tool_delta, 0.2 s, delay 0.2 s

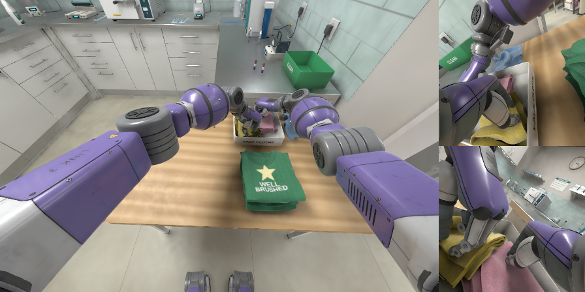R 181 476 557, -19 96 20, -67 -28 69, 0, tips 15 40 125, 16 52 126, 6 44 73, -10 40 65. L 136 471 449, 1 100 -4, -89 -1 -46, 7, tips 15 -31 124, 15 -63 125, 6 -44 74, -10 -40 66. Base. Head 0 52. Camera 1309, 0 78 62, 100 0 0

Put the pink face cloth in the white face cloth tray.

R500500500500500500501t500501500i500498500m500500500r500500501 L496499499500500500498t500498500i500500500m500500498r500500498
